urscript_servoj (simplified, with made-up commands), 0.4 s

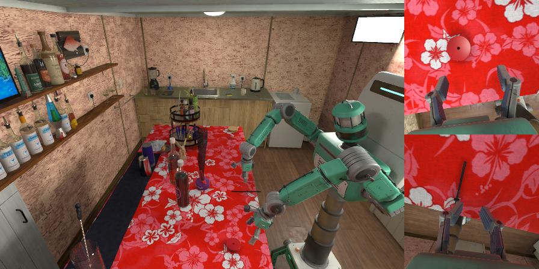R joints 132 -2 27 83 -23 -54 38, 560 -112 1079, -1 -1 -100, -6 -100 1, 36. L joints 138 8 8 96 -20 -20 8, 629 270 1074, 40 -7 -92, -15 -99 1, 92. Torso joints 398. Base. Camera 894 923 1951, -6 -88 -47, -100 7 -1
right: servoj([2.3083, -0.0350, 0.4656, 1.4505, -0.3992, -0.9483, 0.6556])
right: rq_move(175)
left: servoj([2.4044, 0.1340, 0.1464, 1.6670, -0.3576, -0.3517, 0.1412])
left: rq_move(53)
set_torso([0.398])
set_base([0.000, 0.000, 0.0000])

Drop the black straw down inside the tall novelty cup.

right: servoj([2.1983, -0.1130, 0.4799, 1.1900, -0.3685, -1.0637, 0.6384])
right: rq_move(174)
left: servoj([2.3279, 0.1959, 0.1647, 1.5382, -0.3909, -0.3090, 0.0641])
set_base([0.000, 0.000, -0.0001])
